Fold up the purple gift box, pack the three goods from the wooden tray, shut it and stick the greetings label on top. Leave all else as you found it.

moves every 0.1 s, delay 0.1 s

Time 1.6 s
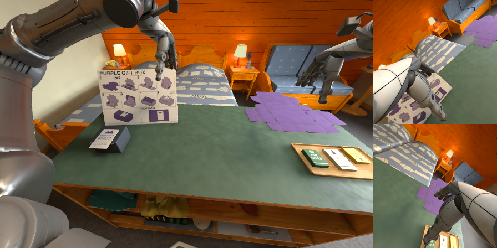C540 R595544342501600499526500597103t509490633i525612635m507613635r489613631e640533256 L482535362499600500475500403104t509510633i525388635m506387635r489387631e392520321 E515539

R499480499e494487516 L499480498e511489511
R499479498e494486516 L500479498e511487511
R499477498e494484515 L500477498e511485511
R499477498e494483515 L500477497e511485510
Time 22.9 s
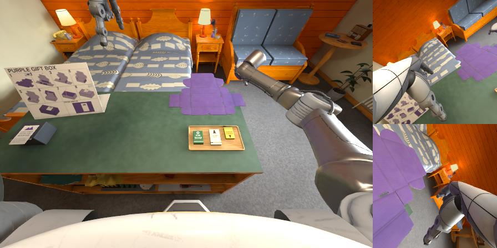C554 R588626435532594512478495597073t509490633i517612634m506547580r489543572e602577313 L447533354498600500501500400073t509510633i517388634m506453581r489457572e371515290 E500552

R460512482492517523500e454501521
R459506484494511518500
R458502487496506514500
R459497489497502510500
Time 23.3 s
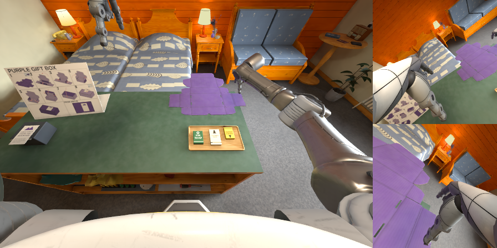C554 R584635429505600493511506599073t509490633i517612634m506547580r489543572e598580314 L447533354498600500501500400073t509510633i517388634m506453581r489457572e371515290 E500552

R461493492499498507500
hold
R464487496
hold
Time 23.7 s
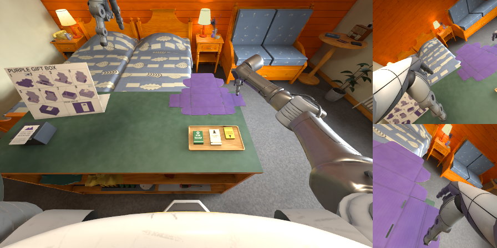C554 R582638427498599489519512598073t509490633i517612634m506547580r489543572e596582314 L447533354498600500501500400073t509510633i517388634m506453581r489457572e371515290 E500552

hold
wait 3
R464486495
hold
hold
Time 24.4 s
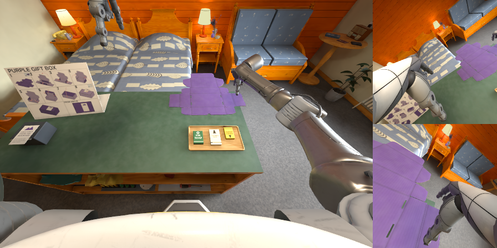C554 R582637427498599489519511598073t509490633i517612634m506547580r489543572e596581314 L447533354498600500501500400073t509510633i517388634m506453581r489457572e371515290 E500552

hold
hold
L501499499
R466488496 L504499504500500499500
L508499513500501497500
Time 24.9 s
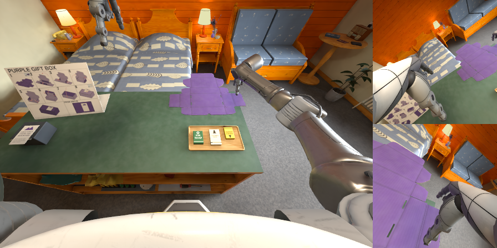C554 R582637427498599489518511598073t509490633i517612634m506547580r489543572e596582314 L447533354498600500501500400073t509510633i517388634m506453581r489457572e371515290 E500552

L513500524501502495500
L518503536501503494500e527523537
L522507546501503493500e533530543
L524513555501502492500e540534546
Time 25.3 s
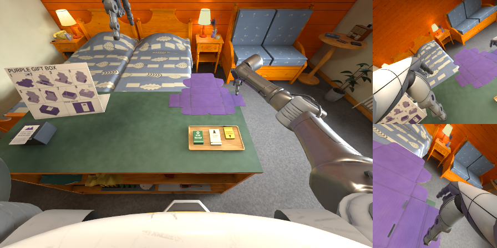C554 R581637427498599489518511598073t509490633i517612634m506547580r489543572e596582314 L453534367505600500498500400073t509510633i517388634m506453580r489457572e375518296 E500552

L525521562501502491500e545538546
L526531566502501492500e550544545
L525542568502500493500e556549543
L524555567502500495500e561553539
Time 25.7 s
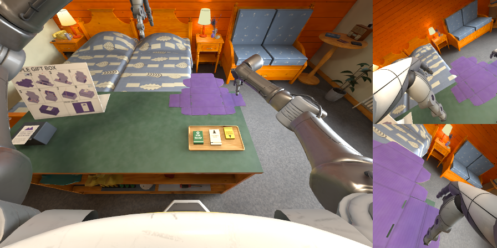C554 R582637427498599489519511598073t509490633i517612634m506547580r489543572e596582314 L463543394515599500496500400073t509510633i517388634m506453580r489457572e388530310 E500552

L523568562501499497500e566554534
R463486496 L525579552501500499500e569555528
L527586540501501502500e570553520
L528590527501502504500e571551514
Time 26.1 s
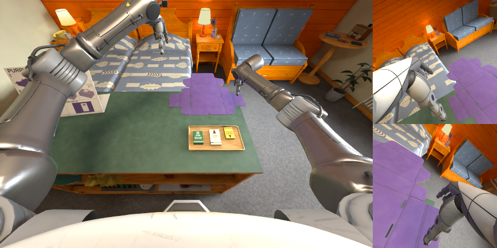C554 R582637427498599489519512597073t509490633i517612634m506547580r489543572e596581313 L473571419519598498495499400073t509510633i517388634m506453580r489457572e407549322 E500552

L526590516500503505500e571546508
R460485496 L527587504500504506500e569542503
L530577493500506506500e567535499
R459485496 L532565485500507506500e563527496
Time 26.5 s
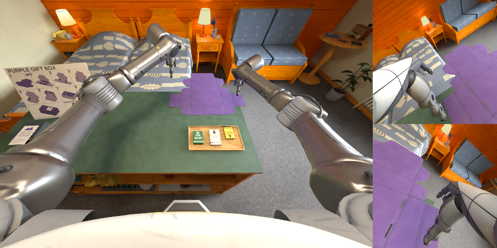C554 R583638426498599488520512597073t509490633i517612634m506547580r489543572e596582313 L479609428510599494495494400073t509510633i517388634m506453580r489457572e425570324 E500552

L533551481501508505500e557518496
L534534479502509503500e550510497
L534516480502509501500e545500499
L533500483503509499500e540492502
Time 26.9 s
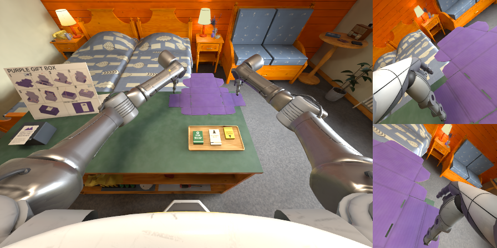C554 R582638426498599488519512597073t509490633i517612634m506547580r489543572e596582313 L481634425501599489495489401073t509510633i517388634m506453580r489457572e436584320 E500552

R460485496
hold
hold
hold
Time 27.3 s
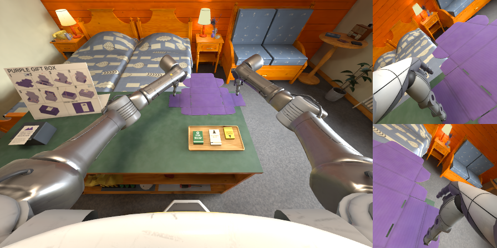C554 R582637427498599488519512597073t509490633i517612634m506547580r489543572e596582313 L480638424499599489495489401073t509510633i517388634m506453580r489457572e438586320 E500552

hold
hold
hold
L534479487
hold
hold
hold
R461486496
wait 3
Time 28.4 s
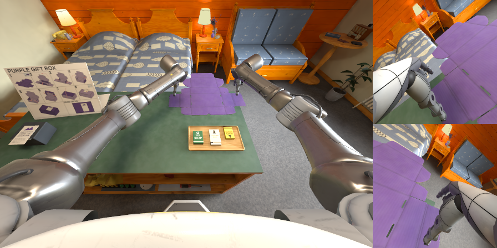C554 R582637427498599488519512597073t509490633i517612634m506547580r489543572e596582313 L481638424499599489495489401073t509510633i517388634m506453580r489457572e438586320 E500552

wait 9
L534479488
L534479488504509496500
hold
hold
R461485496
hold
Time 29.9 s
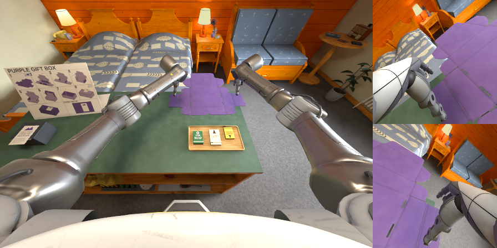C554 R582637427498599488519512597073t509490633i517612634m506547580r489543572e596582313 L481637424499599489495489401073t509510633i517388634m506453580r489457572e438586320 E500552

hold
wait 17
R462486496504491503500
hold
hold
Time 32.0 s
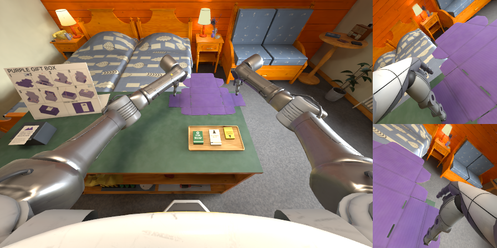C554 R581637427498599489519511598073t509490633i517612634m506547580r489543572e596582313 L481637424499599489495489401073t509510633i517388634m506453580r489457572e438586320 E500552

R463486496503491502500
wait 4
L534479487
hold
L534480486e529481507
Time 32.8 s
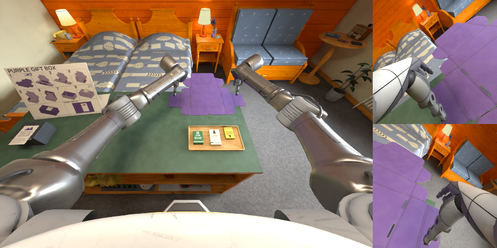C554 R581637427498599489519511598073t509490633i517612634m506547580r489543572e596582313 L481637424499599489495489401073t509510633i517388634m506453580r489457572e438586320 E500552

L533483485503509496500e523476509
L532485484502509497500e520470511
L530487483501509497500e520467512
L530490481e522468512
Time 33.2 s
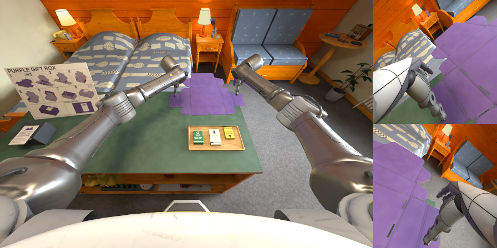C554 R581637427498599489519511598073t509490633i517612634m506547580r489543572e596582313 L482638424499599489494489401073t509510633i517388634m506453580r489457572e434582321 E500552

L530493479500509497500e525472509
L529495478499509498500e531475508
R462486496 L527498477498508498500e534477508
L526500476497507498500e536480505
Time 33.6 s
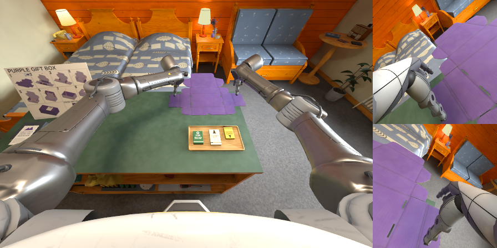C554 R581637427498599489519511598073t509490633i517612634m506547580r489543572e596582313 L481638424498599489494489401073t509510633i517388634m506453580r489457572e429570324 E500552

L525503474497506498500e539485505
L523505473497504498500e540490504
R461493495 L524514472e541507501
R459503495 L525525471496504497500e542527498
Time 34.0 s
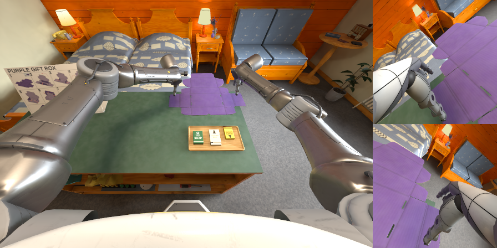C554 R581637427498599489519511598073t509490633i517612634m506547580r489543572e596582313 L481637424499599489494489401073t509510633i517388634m506453580r489457572e430556327 E500552

R458510496504490503500 L524533470e542539497
R458512497 L523534471496503497500
R458508497503490503500 L523530471
R458502496 L523524471
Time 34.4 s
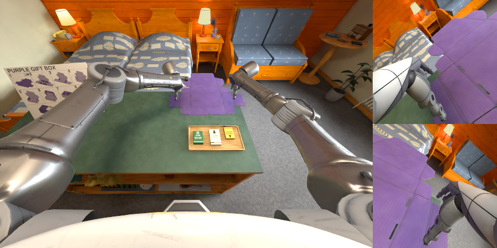C554 R580647427498599489517511598073t509490633i517612634m506547580r489543572e593585313 L482647424500599488494488401073t509510633i517388634m506453580r489457572e434560326 E500552

R455496496 L523519470496503497500
R452495495504490504500 L522517468e542526494
R452490496 L523512468e539520494
L525507468
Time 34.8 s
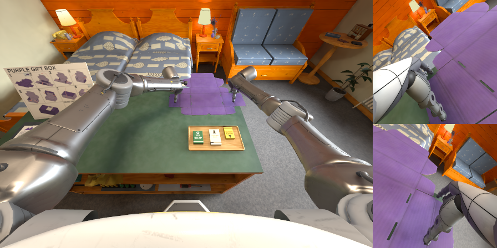C554 R581653427498599488518512598073t509490633i517612634m506547580r489543572e590588314 L481653425499599488493487401073t509510633i517388634m506453580r489457572e438565326 E500552

hold
L524507469496501497500
Ri498499500
hold
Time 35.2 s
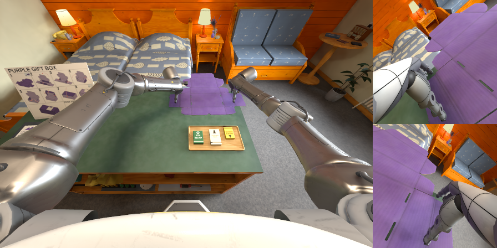C554 R582653427498599489519511598073t509490633i518613634m506547580r489543572e590588314 L482653425499599488493488401074t509510633i516388634m506453580r489457572e439564327 E500552

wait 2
Ri498497501
Ri498495501
Ri498494501 Li501500500
Ri499493502 Li501501500
Ri499492502 Li501502500
Ri500490503 Li500503501
